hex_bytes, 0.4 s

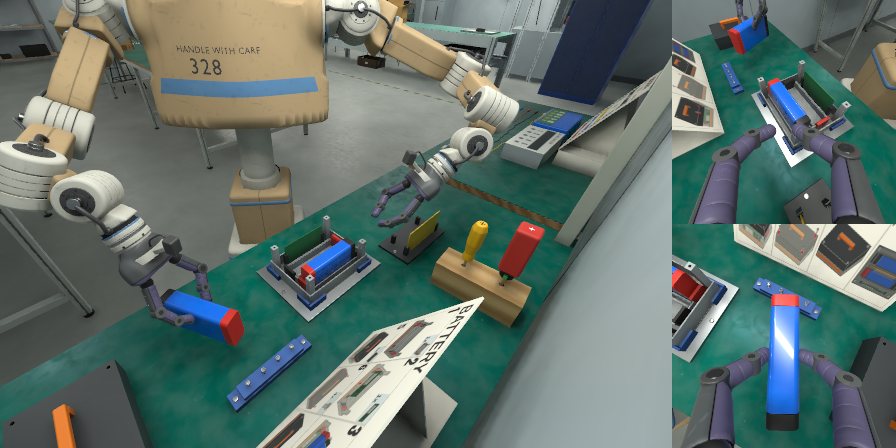R -239 449 318, 47 86 -18, -34 -1 -94, 28, tips 0 -23 145, 0 22 146. L 106 406 527, -73 64 -22, -28 0 96, 18, tips 0 18 146, 0 -17 147. Base. Camera 578, 1 63 78, 100 -2 0

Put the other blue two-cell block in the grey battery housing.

8ED4307129DD7FD4CAE56800800800800800800800800800800800800DC2800800800800800800800800800
